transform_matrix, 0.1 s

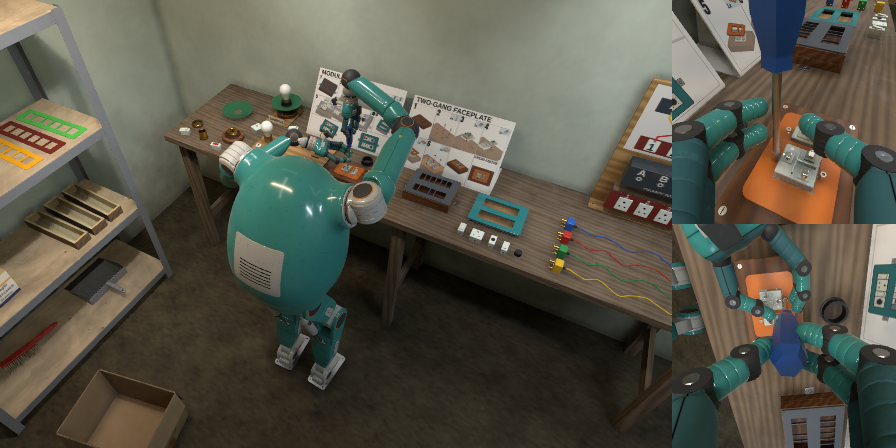R 495 63 1036, 1 1 -100, 100 -2 1, 14, tips 0 -15 145, 12 17 146, -12 15 146. L 491 68 914, 37 -87 -33, -92 -39 -1, 23, tips 0 20 145, 12 -20 147, -12 -20 147. Base. Camera -874 -666 2171, 59 34 -73, 50 -87 0
right matrix: 0.017 1.000 0.014 0.495 1.000 -0.017 0.013 0.063 0.013 0.013 -1.000 1.036; gripper: 0.014; thumb: 0.000 -0.015 0.145; index: 0.012 0.017 0.146; middle: -0.012 0.015 0.146
left matrix: 0.121 -0.920 0.372 0.491 -0.310 -0.391 -0.866 0.068 0.943 -0.010 -0.333 0.914; gripper: 0.023; thumb: 0.000 0.020 0.145; index: 0.012 -0.020 0.147; middle: -0.012 -0.020 0.147
base: 0.000 0.000 0.000

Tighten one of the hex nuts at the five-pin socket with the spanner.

right matrix: 0.016 1.000 0.013 0.495 1.000 -0.017 0.013 0.063 0.013 0.013 -1.000 1.036; gripper: 0.000; thumb: 0.000 -0.003 0.140; index: 0.012 0.004 0.141; middle: -0.012 0.009 0.144
left matrix: 0.121 -0.920 0.372 0.491 -0.310 -0.391 -0.866 0.067 0.943 -0.010 -0.333 0.914; gripper: 0.015; thumb: 0.000 0.016 0.145; index: 0.012 -0.015 0.147; middle: -0.012 -0.015 0.147
